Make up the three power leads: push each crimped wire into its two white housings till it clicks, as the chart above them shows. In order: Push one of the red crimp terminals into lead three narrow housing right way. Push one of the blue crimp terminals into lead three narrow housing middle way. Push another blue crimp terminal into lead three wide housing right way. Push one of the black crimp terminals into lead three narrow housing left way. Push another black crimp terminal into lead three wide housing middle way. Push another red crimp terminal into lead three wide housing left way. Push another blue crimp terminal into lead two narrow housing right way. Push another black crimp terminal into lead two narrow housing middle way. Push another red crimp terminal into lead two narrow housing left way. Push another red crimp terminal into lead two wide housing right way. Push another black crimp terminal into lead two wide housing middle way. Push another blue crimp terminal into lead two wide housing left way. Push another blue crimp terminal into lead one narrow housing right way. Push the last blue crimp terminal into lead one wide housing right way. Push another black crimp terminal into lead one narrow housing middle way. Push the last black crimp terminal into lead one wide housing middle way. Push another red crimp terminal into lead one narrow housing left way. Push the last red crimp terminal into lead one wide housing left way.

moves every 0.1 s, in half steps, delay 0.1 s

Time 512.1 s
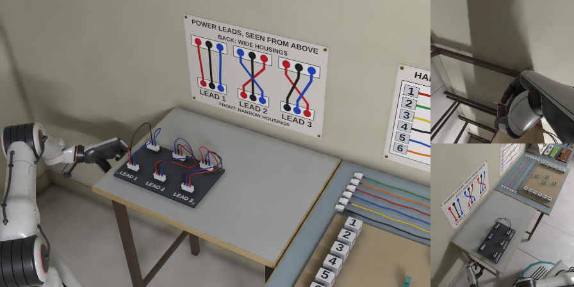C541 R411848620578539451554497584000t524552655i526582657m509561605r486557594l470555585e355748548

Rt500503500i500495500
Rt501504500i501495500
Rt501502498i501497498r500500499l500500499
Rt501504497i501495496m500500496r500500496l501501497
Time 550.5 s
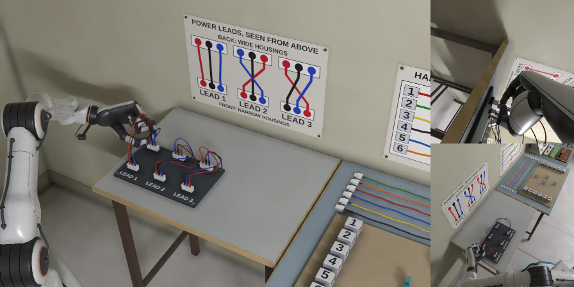C541 R430805612570537439567495574000t521559654i526578657m509564589r485561579l469559572e367722538

R499514490
R497514489
hold
hold
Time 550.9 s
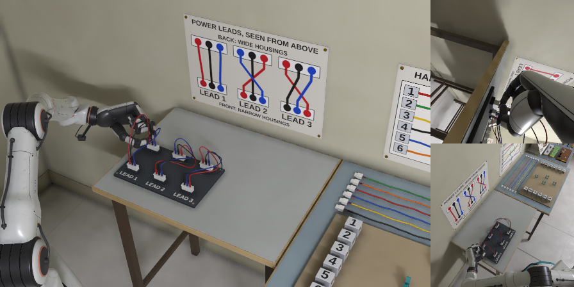C541 R430806612570537439567495574000t521559654i526578657m509564589r485561579l469559572e366722538

R498508492
hold
R499508495
R501510494
hold
R501510491
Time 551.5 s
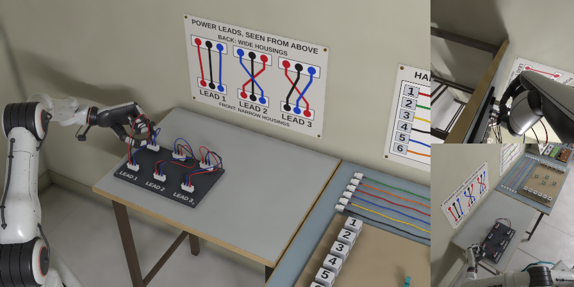C541 R430806612570537439567495574000t521559654i526578657m509564589r485561579l469559572e366723538

R499510490
R497512489
hold
R498512492
R500512493
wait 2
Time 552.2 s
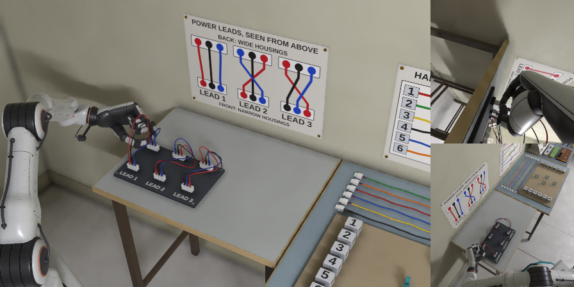C541 R430806612570537439567495574000t521559654i526578657m509564589r485561579l469559572e366723538

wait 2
Rt503511494i502489494
R500510493t499500500i500499500
R500508493t500499500i500501500
Rt500498500i500502500
R500506493t500497500i500502500
R501504494t500496500i500503500
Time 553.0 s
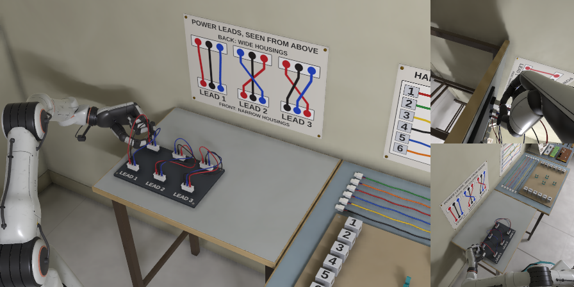C541 R430806612570537439567495574000t521558654i526579657m509564589r485561579l469559572e366723538

Rt501490500i499509500m500498506r500497504l501498504
R500502496t502485502i498516500m500497510r501496505l500498505
R498500499t502485500i497521500m500497511r500498509l501498508
R493494503i498511500m500500509r500499505l501499506
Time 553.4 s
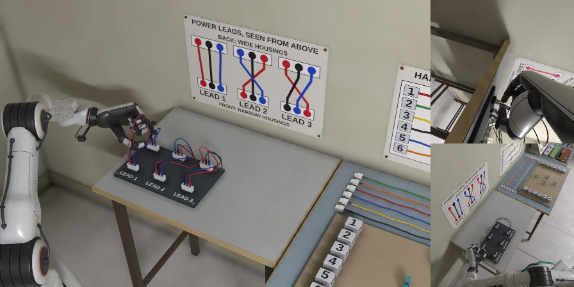C541 R430806611570537439567496574006t522547655i525589656m509562595r486558583l469557575e366722538

R485482510t501496500i500501501m500501506r500500503l500500504
R478470517i501495500m500501504r500500503l500500502
R470452526502500504500r500500503l500500503
R463438531505500508500i500498500r500500503l501500502
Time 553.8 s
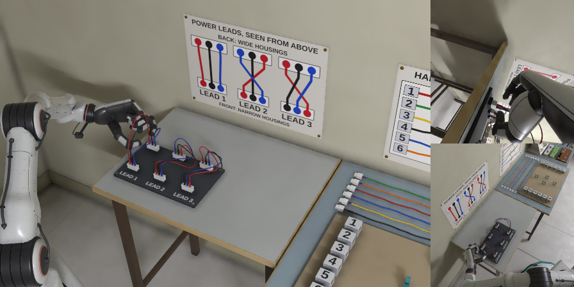C541 R427803614570537439567496574020t524538655i524597657m509562604r486557589l469556582e365723538

R461426535511498516500r500500503l501500502
R461420535519498527500l501499501
R462418533521498531500
R464424530520498528500
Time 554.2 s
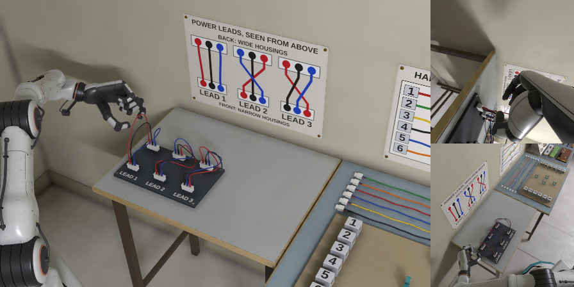C541 R419789622565550442567498574019t524538655i524596657m509562605r486557593l470556584e363718535

R471438525515498521500
R477450519511498513500
R488474509505500508500
hold
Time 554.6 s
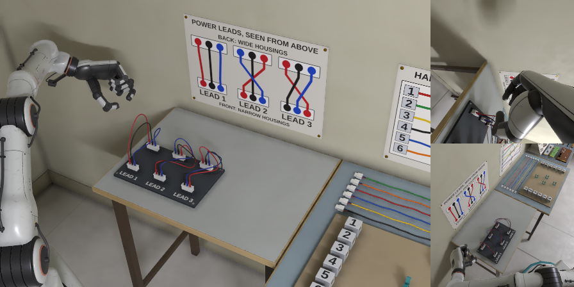C541 R411776628556566450566501575019t524538655i524596657m509562605r486557593l470555585e363714531

hold
hold
hold
hold
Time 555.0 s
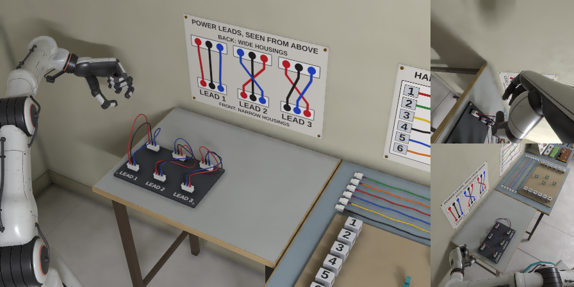C541 R411775629555567450566502575019t524538655i524596657m509562605r486557593l470555585e363714531

hold
hold
hold
hold
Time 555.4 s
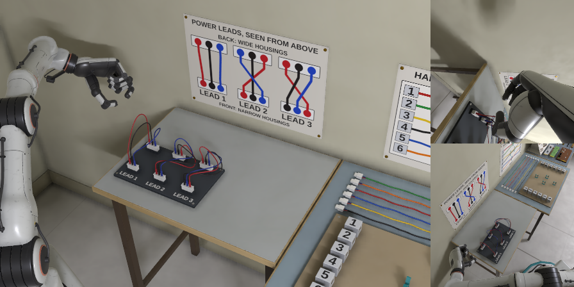C541 R411775629555567450566502575019t524538655i524596657m509562605r486557593l470555585e363714531

hold
hold
hold
hold
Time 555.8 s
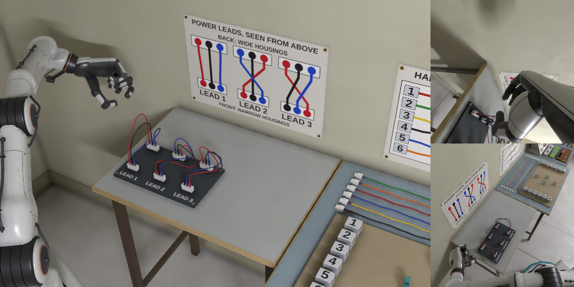C541 R411775629555567450566502575019t524538655i524596657m509562605r486557593l470555585e363714531

done
